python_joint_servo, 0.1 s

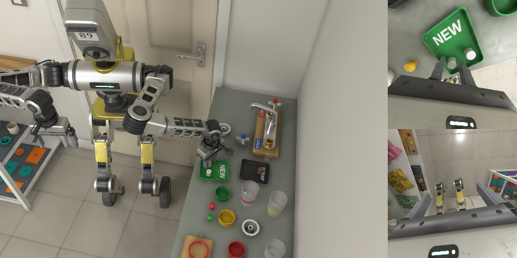R joints 120 34 -93 103 -63 98 -110, 388 -111 258, 0 0 -100, 0 -100 0, 110. L joints 102 -14 110 123 89 69 118, 282 431 36, 0 0 -100, 70 -72 0, 34. Torso joints 387. Camera 1116 371 1190, -66 -1 -75, -3 100 2
right.servo_j([2.095, 0.591, -1.627, 1.789, -1.091, 1.706, -1.921])
right.gripper.move(0.110)
left.servo_j([1.783, -0.252, 1.922, 2.144, 1.554, 1.210, 2.059])
left.gripper.move(0.034)
torso.move(0.387)

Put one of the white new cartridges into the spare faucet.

left.gripper.move(0.000)
